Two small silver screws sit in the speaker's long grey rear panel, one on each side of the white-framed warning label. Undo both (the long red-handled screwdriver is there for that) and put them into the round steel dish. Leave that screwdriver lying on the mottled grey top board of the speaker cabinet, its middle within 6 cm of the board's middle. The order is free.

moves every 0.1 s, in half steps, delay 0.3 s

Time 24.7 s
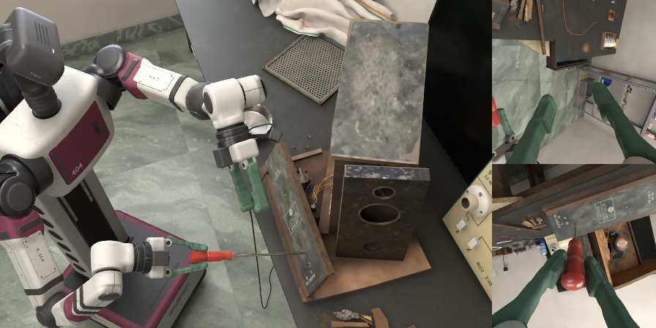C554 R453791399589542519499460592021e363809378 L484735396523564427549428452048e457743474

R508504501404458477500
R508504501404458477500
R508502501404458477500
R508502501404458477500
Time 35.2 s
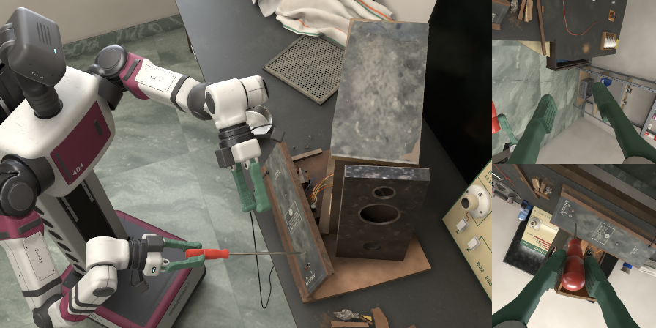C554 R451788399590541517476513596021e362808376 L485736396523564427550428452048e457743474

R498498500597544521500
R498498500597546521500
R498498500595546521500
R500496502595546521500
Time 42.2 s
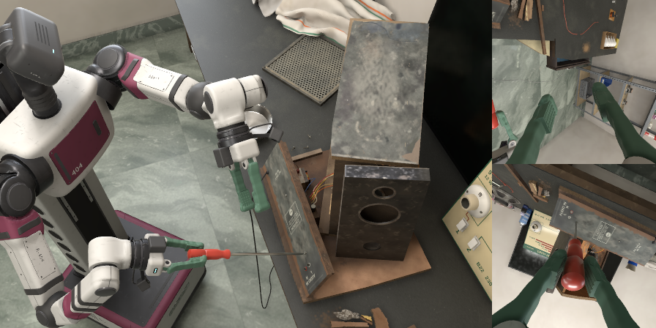C554 R451790400590541517472524593021e362810378 L484735396523565427550428452048e457743474

R510502500409460480500
R511504502409460478500
R510504500407458479500
R510502500409460480500
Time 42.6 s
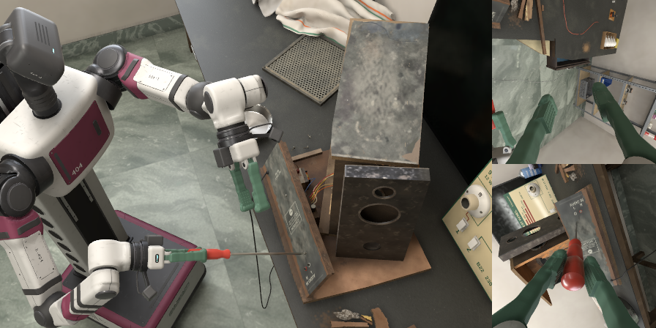C554 R451790400590539519457579543021e361810378 L484735396523565427550428452048e457743474

R510502500409460480500
R510504500409458478500
R510504500409458478500
R511502502409460478500
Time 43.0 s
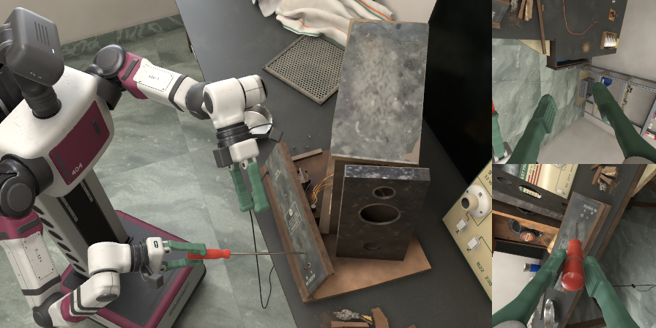C554 R451790400590539521468590470021e361810378 L484735396523565427550428452048e457743474

R511502502415462481500
R511502502447476488500
R510504500
R510504500496500499500
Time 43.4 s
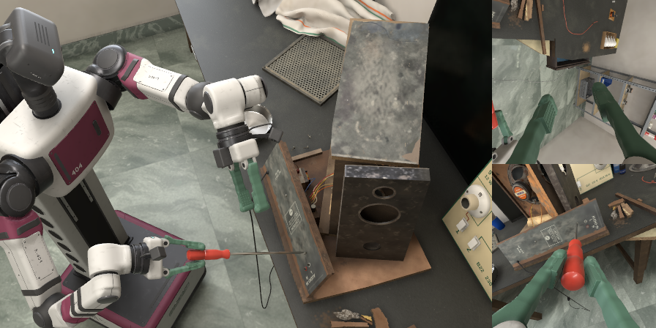C554 R451790400589540523499550414021e361809377 L484735395523565427550428452048e457743474

hold
hold
R502500498
R495496497506504501500
R494494499540518507500
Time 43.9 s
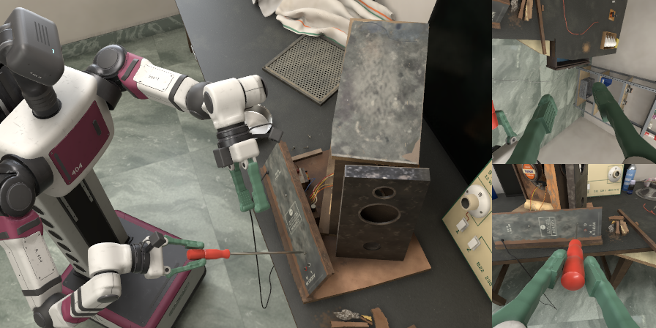C554 R451790400588541523511529405021e362809377 L484735396523565427550428452048e457743474

R494494499576536516500 L498498500
R494496499593544519500 L496498501
R498496500597544521500 L498500500
R500496500597544521500
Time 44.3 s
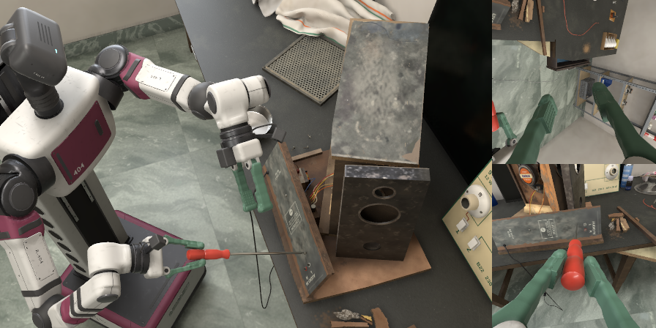C554 R451789399589540522504541409021e360808375 L486736396523565427550428452048e457743475

R500498500597544521500
R500498500597544521500
R498496500597544521500
R498496502597544521500
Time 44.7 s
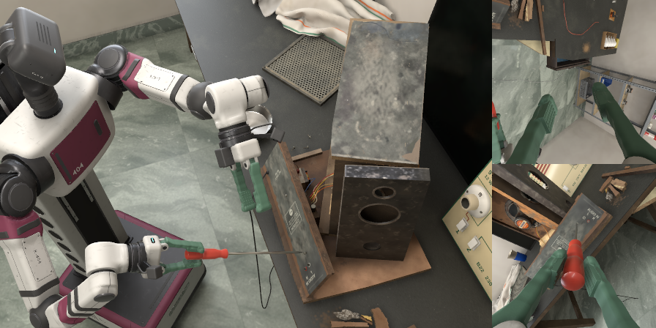C554 R450789399590539521470588464021e360809375 L485736396523565427550428452048e457743474

R500498502595544521500
R500498500595544521500
R500498500597544521500
R500498500597546521500
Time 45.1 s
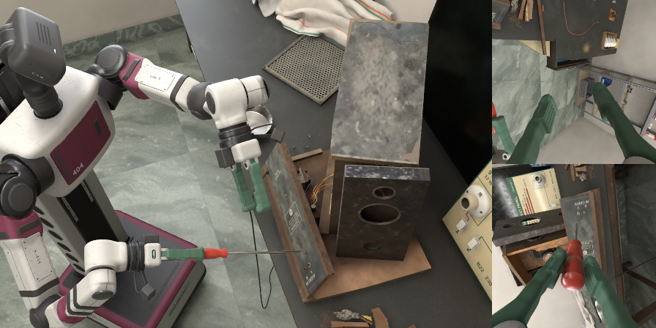C554 R450788399590538519457579544021e360809376 L485736396523565427550428452048e457743474

R498496500597546521500
R498496500597544521500
R500498500597544521500
R500498500595546521500
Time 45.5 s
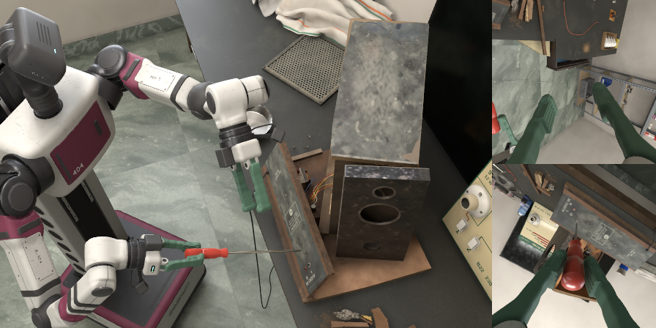C554 R450788399590540517474519595021e361808375 L485736396523565427550428452048e457743474

R498498500595546521500
R498498502597544519500
R500498502597544519500
R500498500597544521500
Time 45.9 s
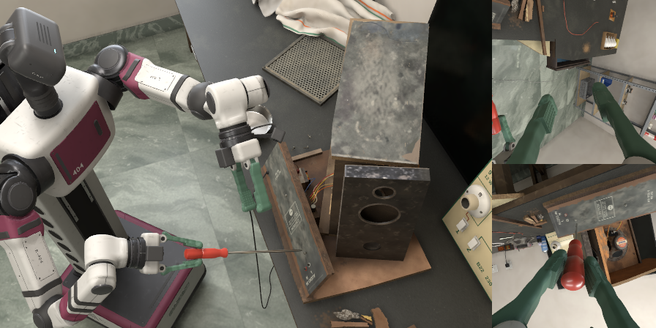C554 R450787399589542516510447584021e363807375 L485736396523565427550428452048e457743475

R498496500597544521500
R498498500597544521500
R500498502597544521500
R500498502597544521500
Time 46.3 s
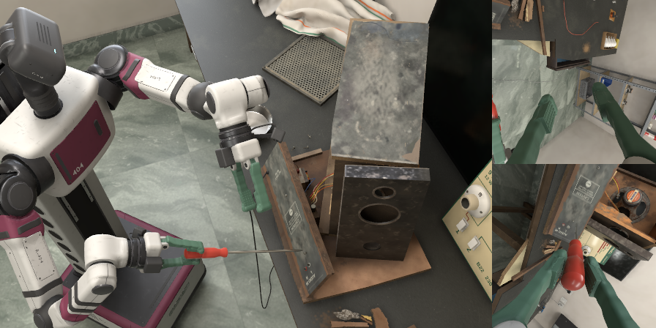C554 R450787399588543518540410518021e363806374 L485736396523565427550428452048e457743475

R500500500595544521500
R498500500595544521500
R498498500591542520500
R500498500557526512500
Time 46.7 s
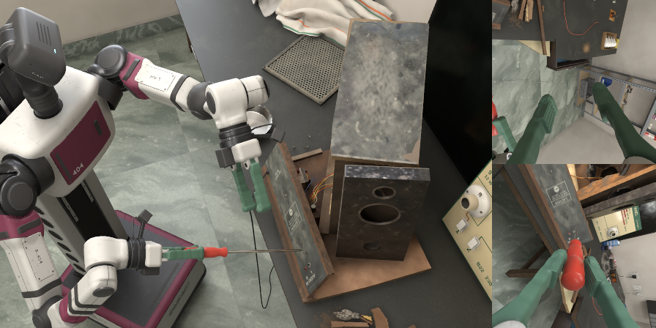C554 R450787399588543521546434441021e363806373 L485736396523565427550428452048e457743475

R500500500
hold
R498500502500500500500
hold
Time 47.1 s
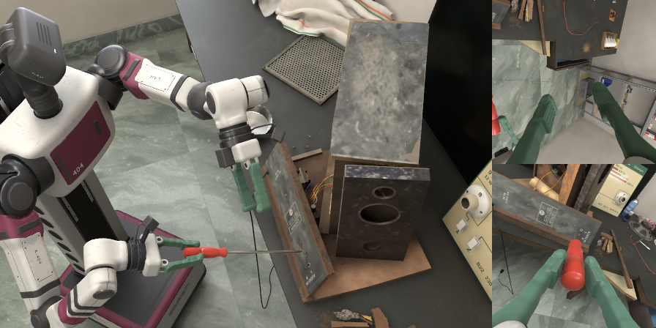C554 R450787399588542522529488405021e362806373 L485736396523565427550428452048e457743474

hold
R500506500
R498512502
R498512502
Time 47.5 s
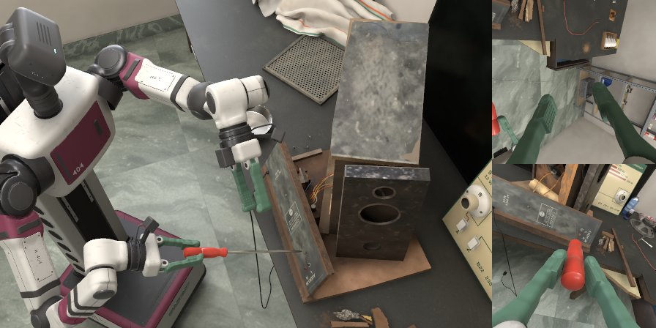C554 R450787399588542522529489405021e362806373 L485736396523565427550428452048e457743474

R503510504
R507508503
R507506503
R509504502
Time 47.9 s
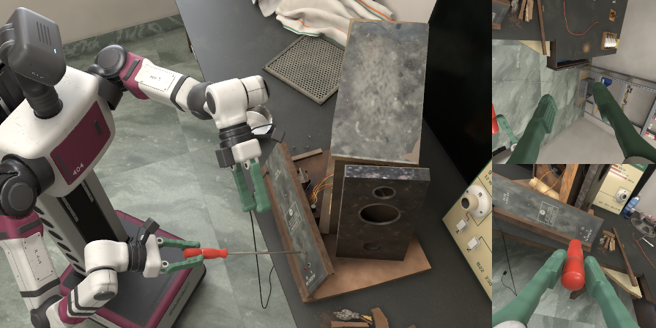C554 R450789400588542522529489405021e361808375 L485736396523565427550428452048e457743474

R511504502
hold
hold
L504502499
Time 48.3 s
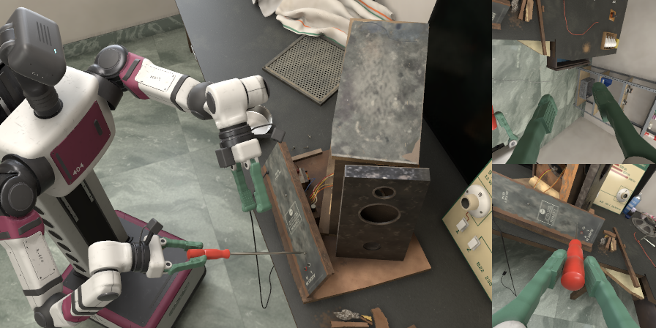C554 R451791400588542522529489405021e362809377 L485736396523565427550428452048e457743474

hold
R509504502494496499500 L504500501
R509504502460482491500
R511504502422464484500 L507502503
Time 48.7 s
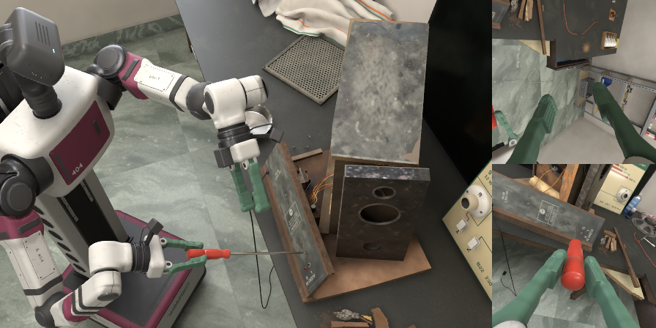C554 R451791400588542522529489405021e362810377 L485736396523565427550428452048e457743474

R511504502405456481500
R510504500403456479500
R510504500403456479500
R512504500403454479500
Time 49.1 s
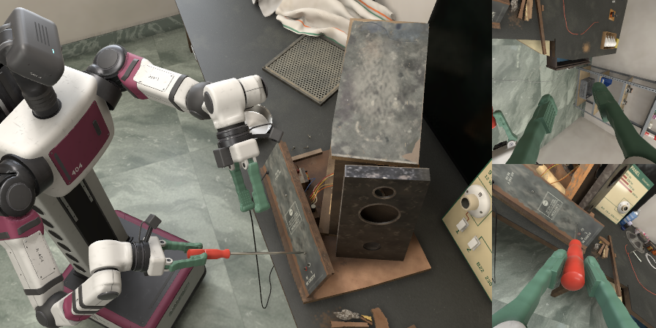C554 R451791400588543521540459418021e363809378 L484735396523565427550428452048e457743474

R510504500403456479500 L504502499
R510504500403456479500
R510502500403456479500
R510502500402454477500
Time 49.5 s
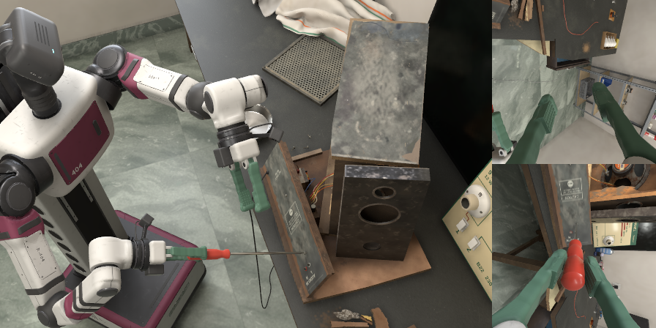C554 R451791400587545519548414483021e364809378 L485735396523564427550428452048e457743474

R510502500402454477500
R511502502403454479500 L506502501
R511502502403456479500
R511504502403456479500
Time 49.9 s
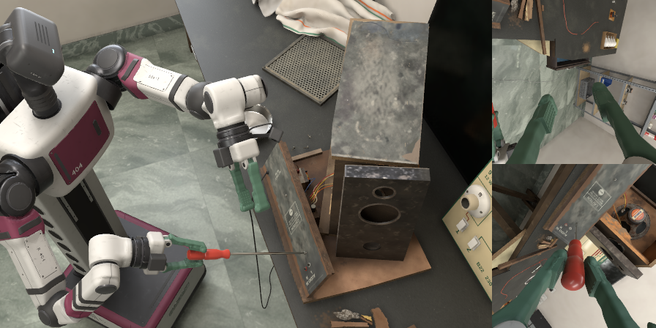C554 R451791400588544516527425560021e364810378 L484735396523565427550428452048e457743474

R510504500402454477500
R510504500403454479500
R510504500403456479500
R511502502403456479500
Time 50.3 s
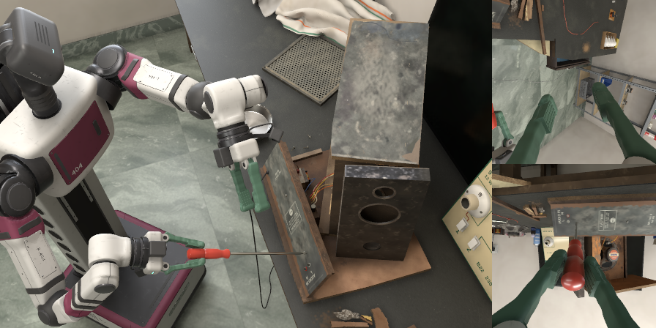C554 R451790400590542515491486599021e363811379 L484735396523565427550428452048e457743474

R511502502403456479500
R510502500403456479500
R510504500402454477500
R510504500402456477500
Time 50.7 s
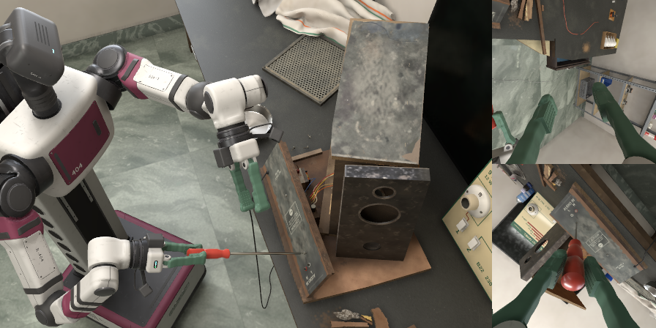C554 R451790400591539516463557573021e361812380 L484735396523565427550428452048e457743474

R511502502403456479500
R511502502401456480500
R511504502402456477500
R510504500402456477500
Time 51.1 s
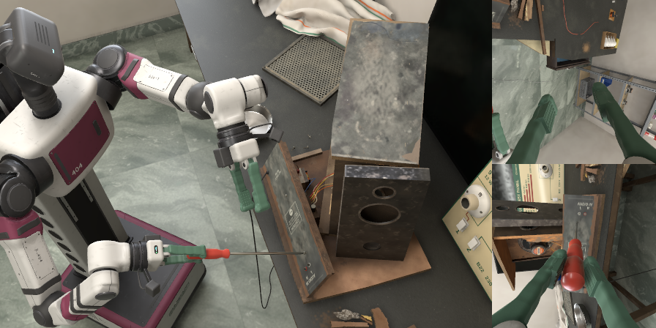C554 R451791400591538519461592501021e360811379 L484735396523565427550428452048e457743474

R511502502402456477500
R511502502409458480500
R502498500443474488500
R495496497485494497500
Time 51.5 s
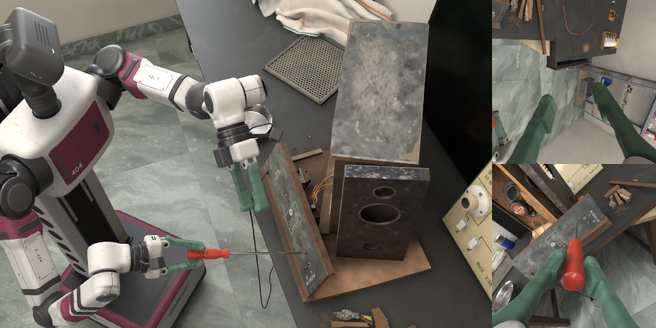C554 R451791400589539522487569428021e361811378 L484735396523565427550428452048e457743474

R494494499534516506500
R494494501572534513500
R494496501586540516500
R496498501591540518500 L498500500
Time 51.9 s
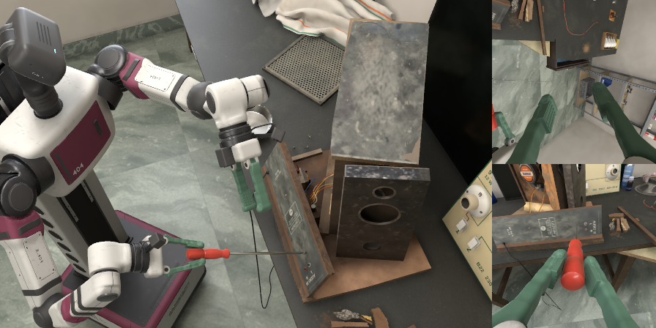C554 R451790400589541522508534406021e361809376 L486736396523565427550428452048e457743475

R498498500591540518500
R500498500591542518500
R500496502589542518500
R498496502589540518500
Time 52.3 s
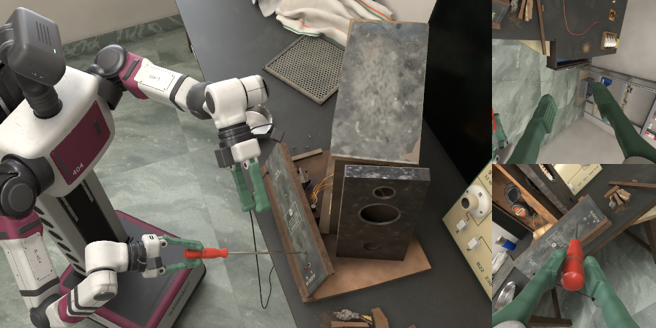C554 R450789400590538521479580445021e359810377 L485736396523565427550428452048e457743474

R498498502591540518500
R498498502591542518500
R498498502591542518500
R498498500591540518500
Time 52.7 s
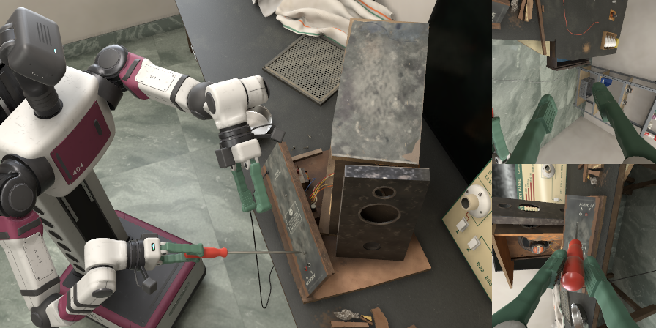C554 R450789400591538518459590517021e359810377 L485736396523565427550428452048e457743474

R500498500589540518500
R498498500589540520500
R498498502591542520500
R498498502591542518500
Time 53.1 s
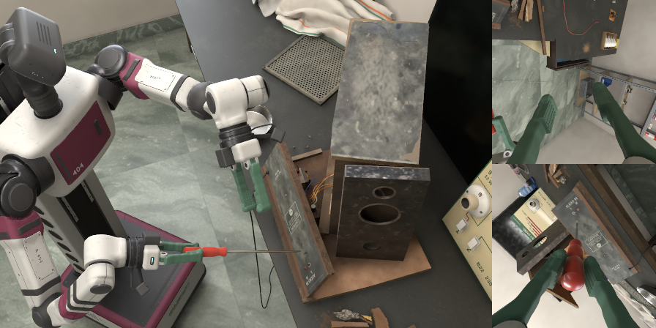C554 R449789400591538516466549580021e360810377 L485736396523565427550428452048e457743474

R498498502589542518500
R498498502589540518500
R498498502591540518500
R498498502591542518500
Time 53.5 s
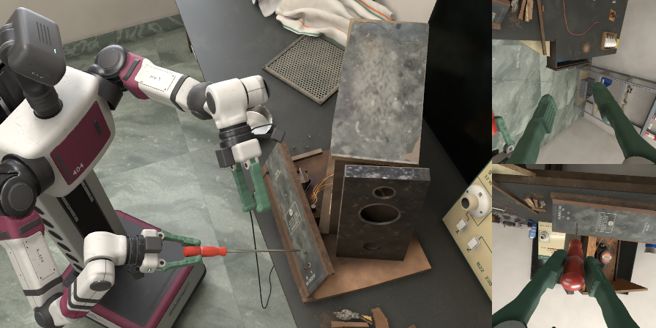C554 R449788401590541515493480598021e362809377 L485736396523565427550428452048e457743474

R498498500589542518500
R500498500589542518500
R500500500591542520500
R498500502591540518500
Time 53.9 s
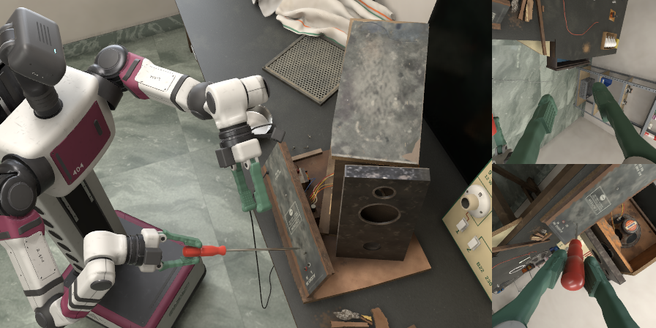C554 R449788401589544516526424560021e363808376 L485736396523565427550428452048e457743475

R498498502589540518500
R500498500583538517500
R500500500553524511500
hold
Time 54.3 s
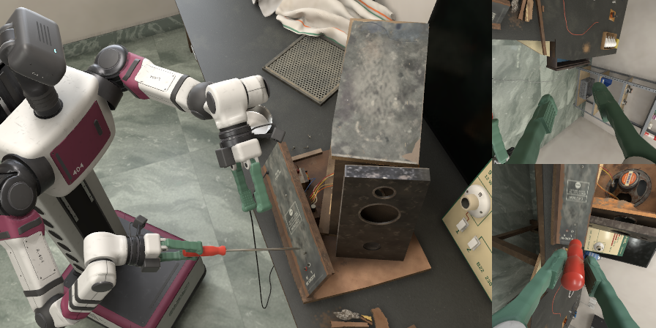C554 R449788401588544519547412488021e363807375 L485736396523565427550428452048e457743475

hold
hold
R501504496
R502508491
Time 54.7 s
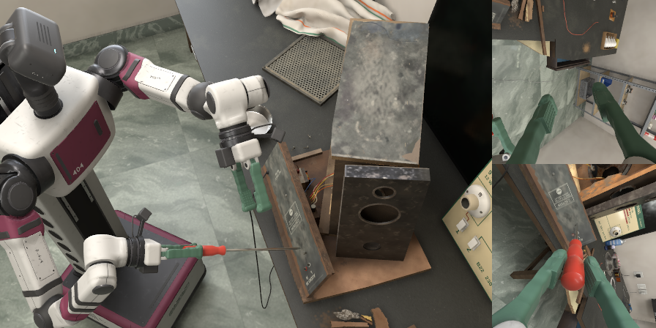C554 R449788401588544521547430447021e362807375 L485736396523565427550428452048e457743474

R502510491
R503510493
R506506499
R509504502
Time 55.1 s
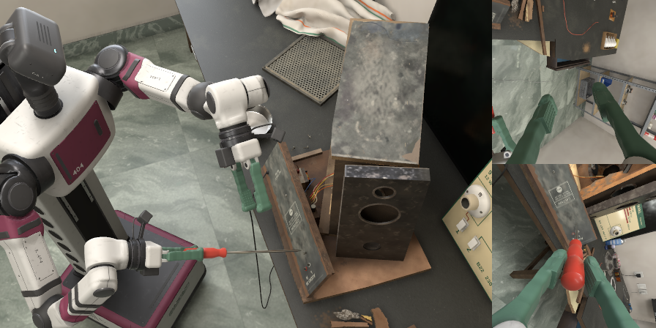C554 R449789400588544521548430447021e362808375 L485736396523565427550428452048e457743474

R511504504
R511504504
hold
R510504500
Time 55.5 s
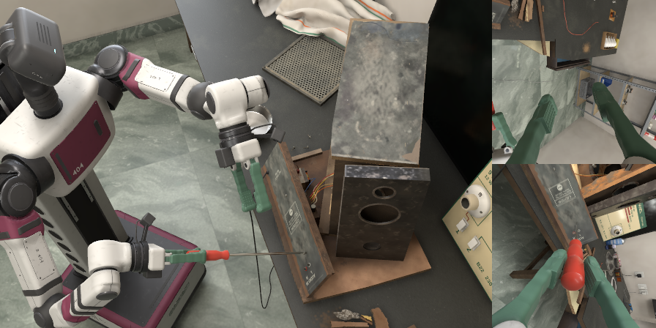C554 R451791400588544521548430447021e362809376 L485736396523565427550428452048e457743474

hold
R511504502
hold
R511504502494498499500
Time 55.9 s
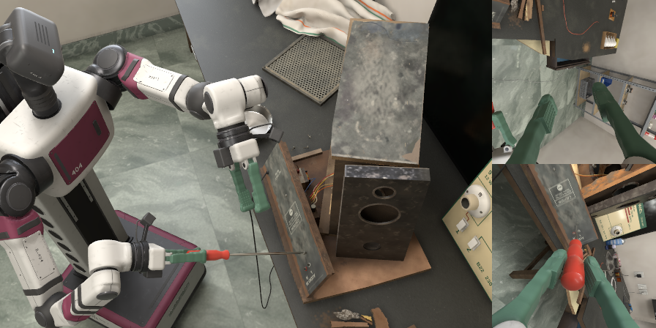C554 R451791400588544521548430447021e362809377 L485735396523565427550428452048e457743474

R511504502462484493500
R512504500428468485500
R512504500413460482500
R512504500409460480500
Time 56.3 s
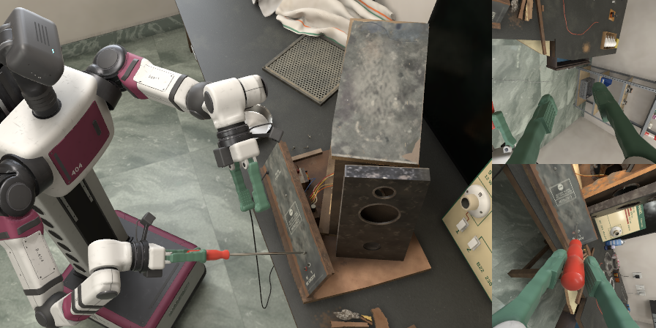C554 R451791400588544520548426453021e363809377 L485735396523564427550428452048e457743474

R510504500409460480500 L506502499
R510504500409460480500
R510504500407458481500
R512504500409460480500
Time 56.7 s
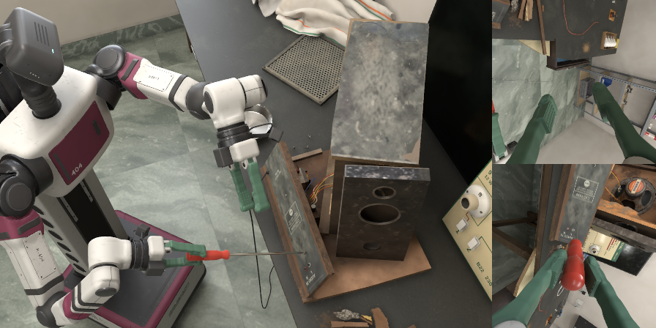C554 R451791400588544517540411522021e363809378 L484735396523565427550428452048e457743475

R513504502409460480500
R513504502407458481500
R512504500409458480500
R512504500409460480500
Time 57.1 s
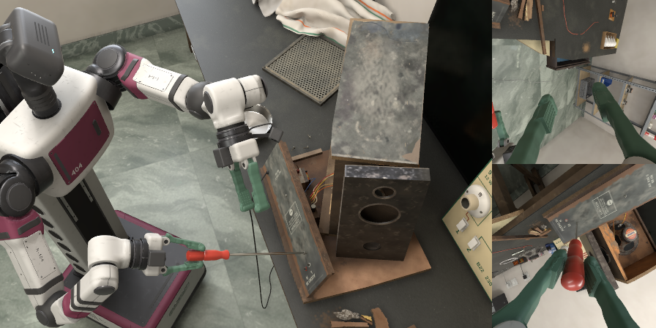C554 R451791400589542515512445583021e362810379 L484735396523565427550428452048e457743474

R511504502409460480500
R511504502409460480500
R512504500407458481500
R512504500407458481500
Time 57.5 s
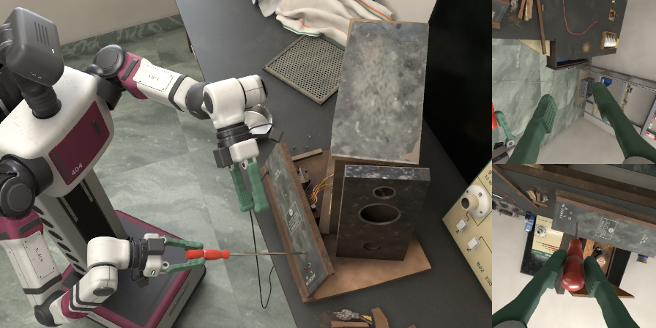C554 R451791400591539515479512597021e361811379 L484735395523565427550428452048e457743474

R511504502409460480500
R511504502409460480500
R512504500409460480500
R512504500409460480500
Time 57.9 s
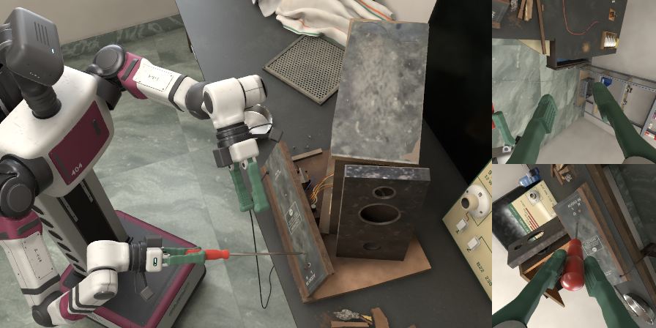C554 R451791400591537518460573556021e359812379 L484735395523565427550428452048e457743474

R511502502407460481500
R511502502407460479500
R510504500409460478500
R510504500409460480500
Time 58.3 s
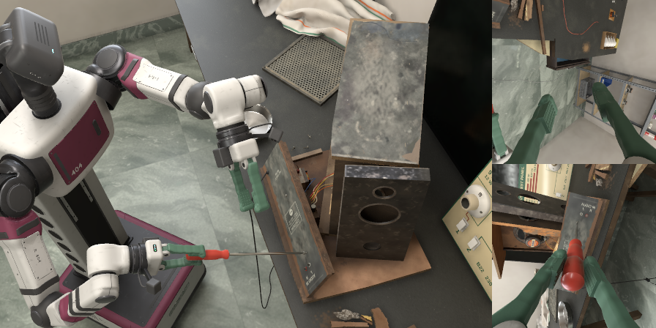C554 R451791400591537521466593484021e359811379 L484735396523564427550428452048e457743474

R511502502407460481500
R511504502413462482500
R510504500447476488500
R510504500481492495500
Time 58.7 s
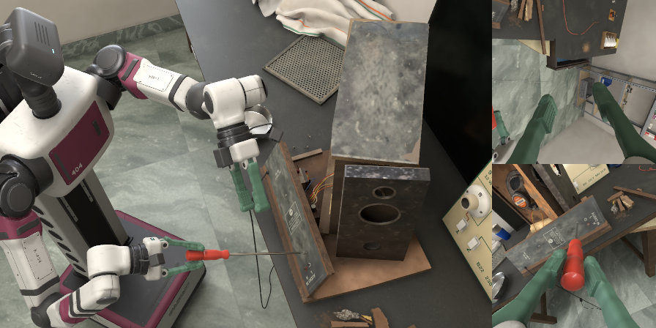C554 R451791400589539523494561421021e360811378 L484735395523565427550428452048e457743474

hold
hold
R504500499
R495496497
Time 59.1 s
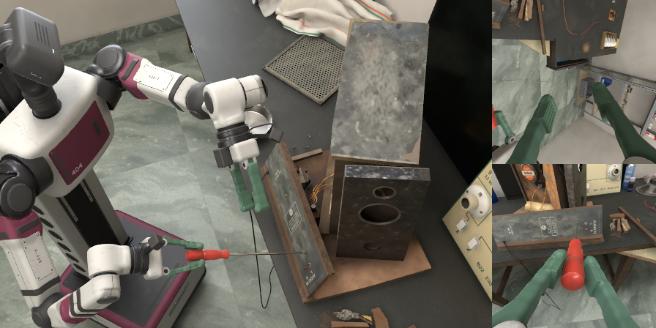C554 R451791400589540523510532406021e360810377 L485735396523565427550428452048e457743474

R485492497
R477488496506502501500 L498500500
R477488498538518509500
R486492501573534519500
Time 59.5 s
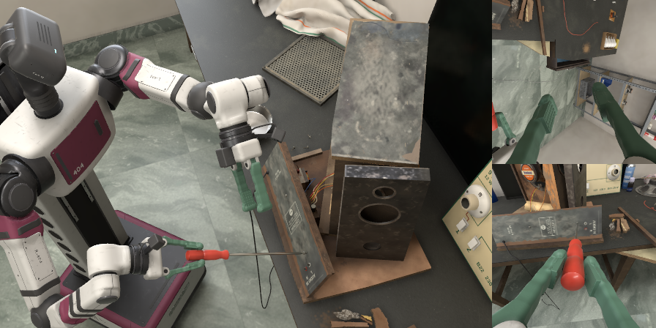C554 R450790400589540523510532406021e360809376 L486736396523565427550428452048e457743474

R493494505588538522500 L500500500
R498494511592538524500
R497492515592540524500
R495490517590540524500 L500500502
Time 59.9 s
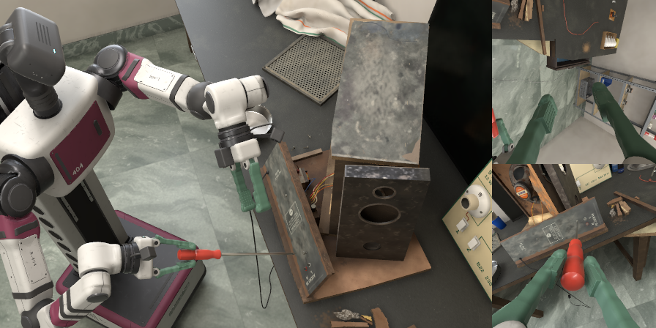C554 R446788399589540523490564424021e356807373 L485736396523565427550428452048e457743474

R495488519590538526500
R496488523590538526500
R497488525590540526500
R497486525590540526500
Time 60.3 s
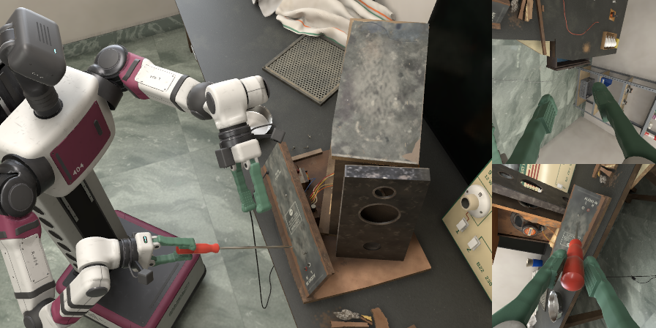C554 R445787402588541524461591489021e357807373 L485736396523565427550428452048e457743474

R495484527591540528500
R495486529589540528500
R496486531589540528500
R496484531591540528500
